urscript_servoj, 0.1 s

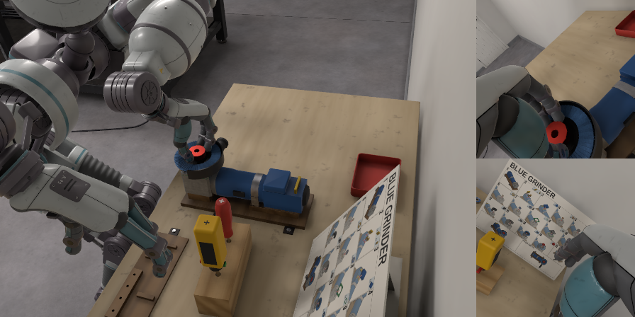R joints 35 91 40 101 91 -91 11, 590 -620 311, 0 0 -100, 100 0 0, 119, tips 21 -14 152, 34 129 154, 9 130 155. L joints 156 -5 -98 98 110 -113 165, 549 -200 154, 0 1 -100, -37 -93 -1, 32, tips 20 -32 153, 34 -83 154, 9 -85 154. Torso joints 274. Base. Camera 908 -953 817, -25 72 -65, 96 25 -9
servoj([0.6094, 1.5853, 0.7000, 1.7546, 1.5858, -1.5957, 0.1929]) # right
rq_move(0) # right
set_thumb([0.021, -0.014, 0.152]) # right
set_index([0.034, 0.129, 0.154]) # right
set_middle([0.009, 0.130, 0.155]) # right
servoj([2.7276, -0.0918, -1.7098, 1.7113, 1.9186, -1.9749, 2.8866]) # left
rq_move(187) # left
set_thumb([0.020, -0.032, 0.153]) # left
set_index([0.034, -0.083, 0.154]) # left
set_middle([0.009, -0.085, 0.154]) # left
set_torso([0.274])
set_base([0.000, 0.000, 0.0000])

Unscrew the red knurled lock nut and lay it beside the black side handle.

servoj([0.6086, 1.5854, 0.6993, 1.7543, 1.5865, -1.5944, 0.1932]) # right
set_index([0.033, 0.130, 0.154]) # right
servoj([2.7373, -0.0944, -1.7057, 1.6931, 1.9359, -1.9942, 2.8970]) # left
rq_move(220) # left
set_thumb([0.021, -0.049, 0.148]) # left
set_index([0.033, -0.078, 0.153]) # left
set_middle([0.009, -0.078, 0.151]) # left
set_base([0.000, 0.000, 0.0003])
